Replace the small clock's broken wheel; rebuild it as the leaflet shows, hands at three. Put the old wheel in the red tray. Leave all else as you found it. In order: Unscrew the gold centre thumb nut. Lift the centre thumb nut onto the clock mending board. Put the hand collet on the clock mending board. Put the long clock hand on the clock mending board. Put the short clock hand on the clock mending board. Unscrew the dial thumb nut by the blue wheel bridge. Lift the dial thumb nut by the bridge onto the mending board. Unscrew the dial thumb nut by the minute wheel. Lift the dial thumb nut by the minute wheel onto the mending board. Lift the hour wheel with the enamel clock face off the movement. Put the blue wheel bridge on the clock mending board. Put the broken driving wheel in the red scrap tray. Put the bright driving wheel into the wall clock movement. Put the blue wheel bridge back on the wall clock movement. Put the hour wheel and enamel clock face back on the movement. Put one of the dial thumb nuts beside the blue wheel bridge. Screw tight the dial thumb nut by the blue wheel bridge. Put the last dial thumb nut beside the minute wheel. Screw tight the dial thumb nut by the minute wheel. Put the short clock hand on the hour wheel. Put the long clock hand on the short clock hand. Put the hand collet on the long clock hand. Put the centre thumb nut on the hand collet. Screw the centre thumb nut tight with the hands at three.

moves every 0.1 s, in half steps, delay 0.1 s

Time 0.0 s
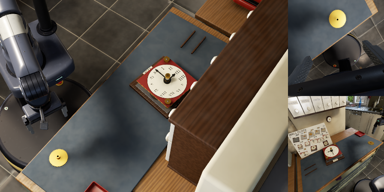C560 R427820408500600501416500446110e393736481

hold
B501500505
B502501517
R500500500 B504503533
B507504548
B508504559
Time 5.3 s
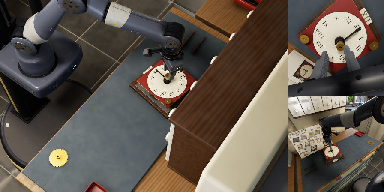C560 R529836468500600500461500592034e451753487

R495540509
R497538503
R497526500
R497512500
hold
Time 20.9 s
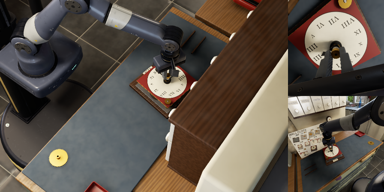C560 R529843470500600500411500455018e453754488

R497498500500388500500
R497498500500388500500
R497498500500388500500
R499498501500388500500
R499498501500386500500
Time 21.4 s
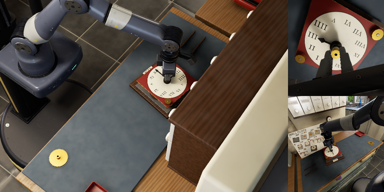C560 R529843470500600500507500400018e452753488

R499498501500386500500
R499498501500386500500
R499498501500384500500
R499498501499386499500
R497498503499388499500
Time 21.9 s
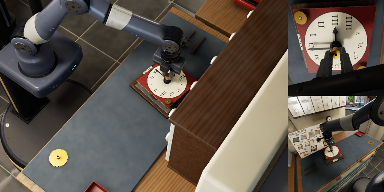C560 R529843470499600500591501459018e453754488

R497498503500386500500
R497498503500388500500
R497498503500388500500
R496498502500386500500
R496498502500388500500
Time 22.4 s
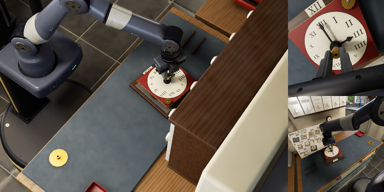C560 R529843470500600500580500561018e453754488

R496498502500418500500
R496498502500464500500
hold
hold
R496498502500500500510
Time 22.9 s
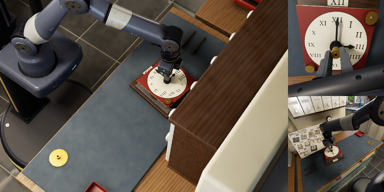C560 R529843470500600500543500590018e453753488

R496498502500500500508
hold
hold
R497500500500512500500
R497500500500552500500
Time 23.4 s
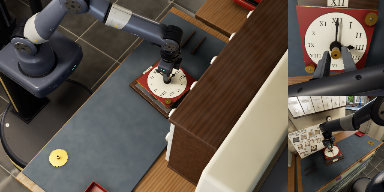C560 R529843471500600500542500591026e452753488

R499498499500592500500
R499498499500610500500
R497498500501614499500
R497498500501614499500
R496498499500614500500
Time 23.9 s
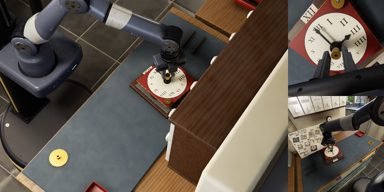C560 R529843471500600500598500522026e452753488

R499498499500612500500
R497498500500612500500
R497498500500614500500
R497498500501614499500
R499498499501612499500
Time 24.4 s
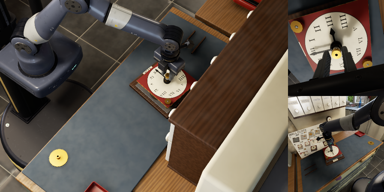C560 R529843471500600500566500425026e452753488

R499498499501612501500
R497500500501612501500
R497500500500614500500
R497498500500612500500
R499498499500612500500
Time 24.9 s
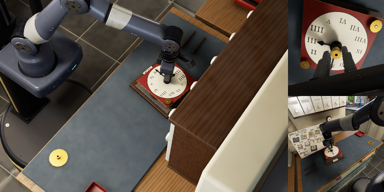C560 R529844471499600500476500403026e453754488

R499498499500612500500
R497498500501612499500
R497498500501612499500
R496498499500612500500
R497498500500612500500
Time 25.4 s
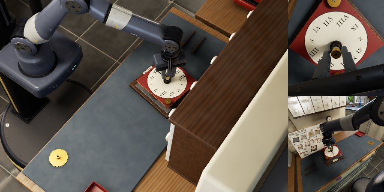C560 R529843471500600501401500485026e453754488

R497498500500602500487
R499498499500560500500
R499498499500520500500
hold
R497498500500490500500
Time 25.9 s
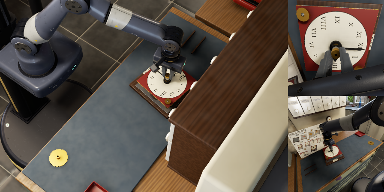C560 R529843471499600501410499543018e453754488

R497498500499448499493
R497498500499408499504
R497498500500394500500
R499498499500392500500
R499498499500392500500
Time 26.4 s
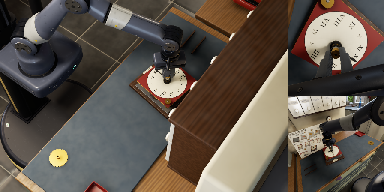C560 R529843471500600500403500477018e453754488

R499498499500390500500
R499498499500392500500
R499498499500390500500
R499498499500390500500
R500498500500392500500
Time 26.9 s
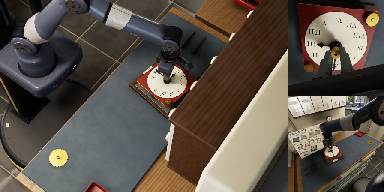C560 R529843470500600500461500408018e453754488

R500498500500390500500
R499498501499392499500
R499498501499392499500
R499498501500390500500
R499498501500390500500
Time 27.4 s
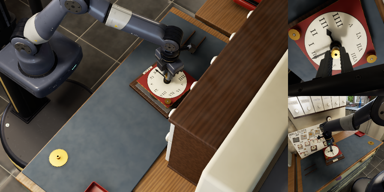C560 R529843470500600500567500426018e452753488

R499498501500390500500
R499498501500388500500
R499498501500392500500
R499496501500390500500
R497496503500402500500
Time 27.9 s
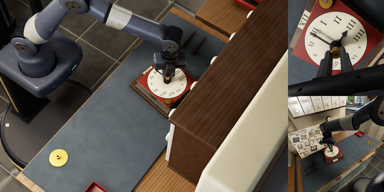C560 R529843470500600500599500510018e453754488

R497496503500442500500
R496496502500480500500
hold
hold
R497478500
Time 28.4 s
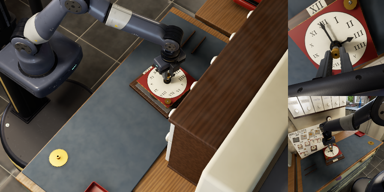C560 R529843470500600500584500555018e452753488

R494460497
R474462479
R450478457
R434494442
R429508438500502500500
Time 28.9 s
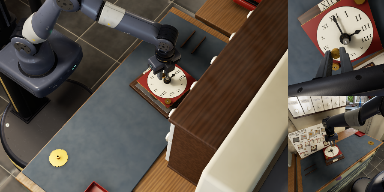C560 R522836464500600500584500554018e447750487

R434524439
R437538445
R445556453
R456570462
R469582472
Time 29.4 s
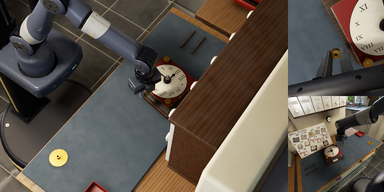C560 R506847449500600501584500554018e440746481

R479582484
R490564493
R496544499500502500500
R500524500
R499508501500500500515
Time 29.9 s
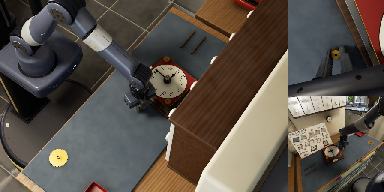C560 R503865446500600501585500553018e445751476

R497502500
hold
hold
hold
hold
R499474501500498500497
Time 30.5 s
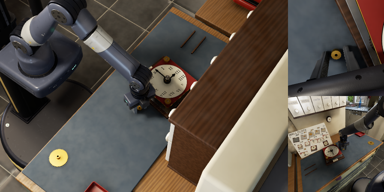C560 R502865446499600501585500553033e446752475

R502446504500494500500
R509424511500490500500
R518416519500488500500
R534418534500488500500
R546432545500490500500
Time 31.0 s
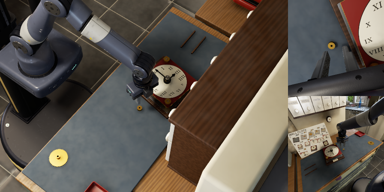C560 R506848449500600500580500560030e441747480

R559450554500490500500
R566468561501488499500
R568484565501488499500
R564494561500490500500
R546508545500490500500
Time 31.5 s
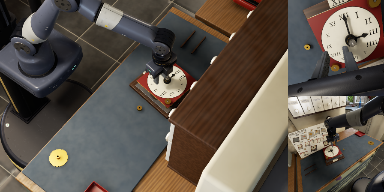C560 R523839465500600500573500568030e446749486

R527514527501490499500
R510510512501492499500
hold
hold
hold
hold
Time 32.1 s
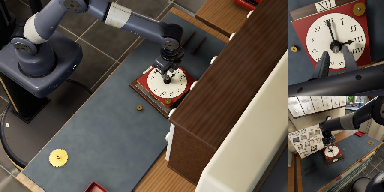C560 R529841471500600500569500572030e452753488

hold
R497498497
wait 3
R499510499
R499522499
R499524499
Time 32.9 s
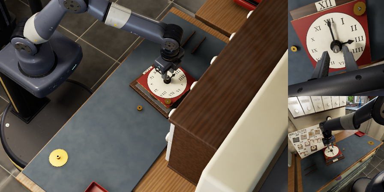C560 R529842470500600500569500572030e452753488

R497518500
hold
R497502500
hold
R497498500500500500480
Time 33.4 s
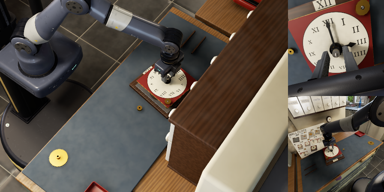C560 R529846470500600500569500572030e453754488

hold
hold
hold
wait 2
R497486500500500500494
R497466500500500500504
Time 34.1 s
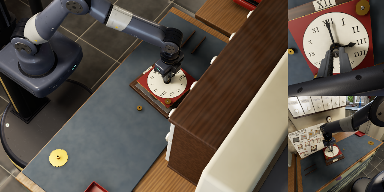C560 R529846470500600500569500572015e453754488

R499464499
R499480499
hold
hold
hold
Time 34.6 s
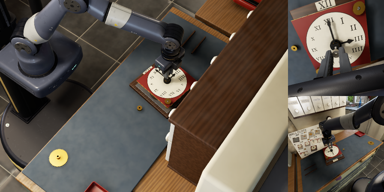C560 R529840470500600500569500572015e452753488

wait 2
R486490482499506499500
R475482459499512499500
R463486434501514499500
R455500419501514501500
R451514412500514500500
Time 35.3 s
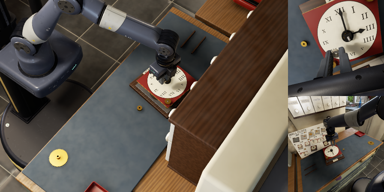C560 R523838460500600501575499566015e448751485

R454528414500514500500
R457546423499514501500
R464562435497514500500
R474578454499514499500
R483582471500512500500
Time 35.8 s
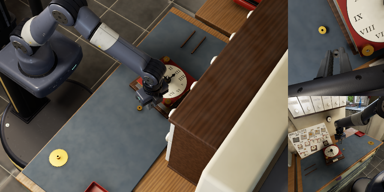C560 R513849441500600500582500557015e446752475

R491568486500510500500
R496546496499508499500
R497524500
R497510500500502500515
R499502501
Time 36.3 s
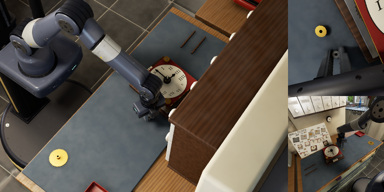C560 R511865436500600500587500549015e451758470

hold
hold
hold
hold
R499470501500494500500
R500440506500488500500
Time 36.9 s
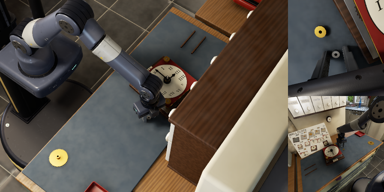C560 R512865437500600500587500549030e451758470

R507418520500486500503
R516408536500486500500
R527416554500486500500
R536428571500486500500
R542454584500486500500
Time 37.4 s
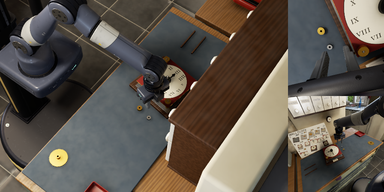C560 R514847442500600500581500558033e446751477

R545472593500486500500
R545490590503486500500
R542504582501488499500
R524522551500492500500
R508530521500496500500
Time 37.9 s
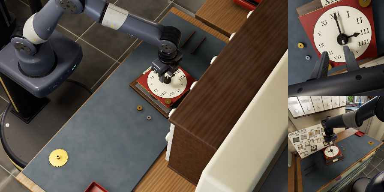C560 R528838468500600500572500569033e450752487

R500522503501498499500
hold
hold
hold
R496510499
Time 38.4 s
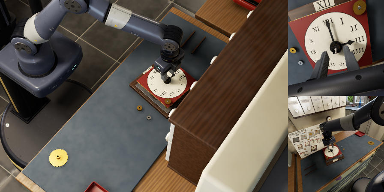C560 R529843470500600500570500571033e452753488

R497520497500498500500
R499524499
R497520500
R497510500
hold
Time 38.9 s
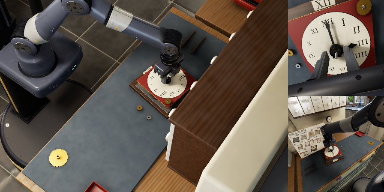C560 R529848470500600500570500572033e454755488

hold
R497498500500500500479
hold
hold
hold
hold
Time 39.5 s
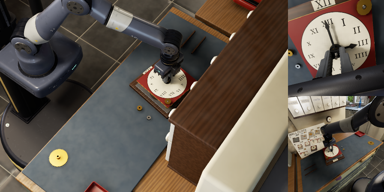C560 R529848470500600500570500572018e454755488

hold
R499490499500500500493
R499476499500500500504
R497464500
R497462500
R497472500
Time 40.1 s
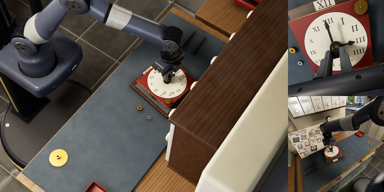C560 R529844470500600500570500572017e453754488

hold
R499496499
hold
hold
R476490491500506500500
R453482484500512500500
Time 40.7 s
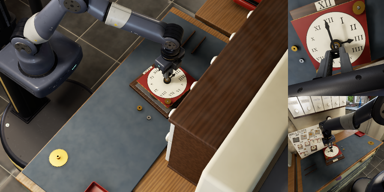C560 R529840470500600500570500572017e452753488

R428486475501514499500
R409500469500512500500
R401512463500512500500
R406524466500512500500
R417544470499512501500
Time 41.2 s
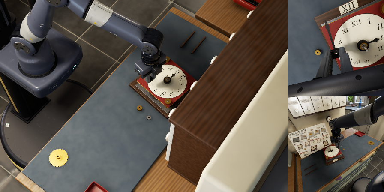C560 R509840463501600500578499563017e437744487

R427562474499514501500
R447578481500514500500
R464584486500512500500
R481572494500510500500
R493550499500508500500
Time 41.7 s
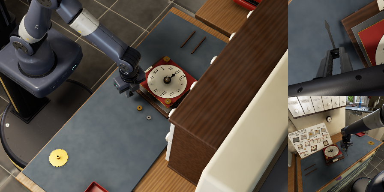C560 R493855457500600500584499554017e435744483

R497528500
R499510499500500500515
R499502499
hold
hold
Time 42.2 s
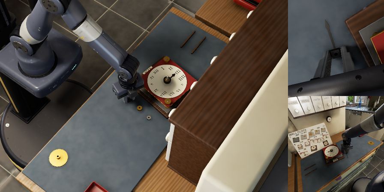C560 R492865456500600501587500550028e439746481

R499498501
hold
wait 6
R500476500500520500512
R503448503500540500500
R512426505500550500500
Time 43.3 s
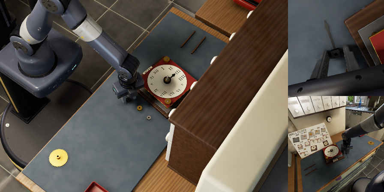C560 R492863457500600500589500545037e438745482

R522416509500556500500
R537416512500558500500
R553424519500558500500
R569438525500558500500
R578456530503558500500
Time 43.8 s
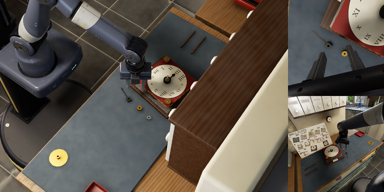C560 R501842460500600500600500494044e432742487

R586474533501558499500
R588486531500558500500
R582500532500558500500
R571514527501556499500
R540528515501536499500
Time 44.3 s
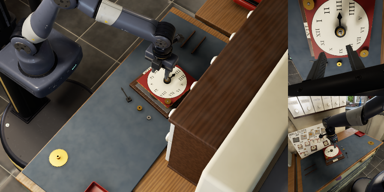C560 R521835468500600500585500448044e447749488

R511538502501514499500
R499538499
R497532500
R497518500
hold
